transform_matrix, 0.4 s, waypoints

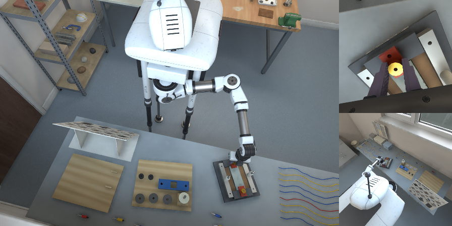R 463 482 71, 1 0 -100, -7 100 0, 24. Base. Camera 888 141 1284, -48 -8 -87, -22 98 3
matrix: -0.997 -0.071 0.010 0.463 -0.071 0.997 -0.001 0.482 -0.010 -0.001 -1.000 0.071; gripper: 0.024
base: 0.000 0.000 0.000

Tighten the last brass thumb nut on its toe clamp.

matrix: -0.945 0.327 0.009 0.463 0.327 0.945 -0.004 0.482 -0.010 0.000 -1.000 0.071; gripper: 0.000
